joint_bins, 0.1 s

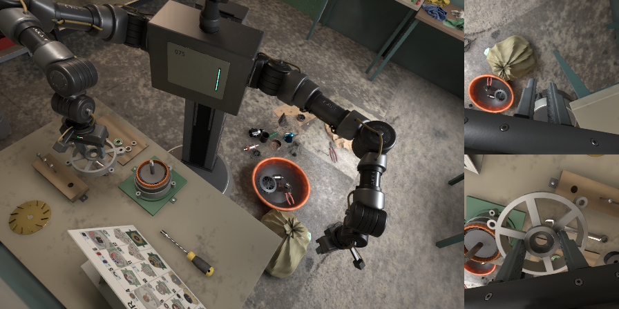R joints 121 28 -115 115 -70 20 -15, 481 -207 213, 1 -1 -100, 17 -98 1, 49. L joints 105 65 -124 74 -72 12 -51, 479 619 75, 1 -1 -100, 51 -86 1, 17. Torso joints 726. Base. Camera 858 215 973, -58 -1 -81, -27 95 18

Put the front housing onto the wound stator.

130 118 132 130 130 131 127 91 128 128 128 128 128 128 128 38 128 128 128 128
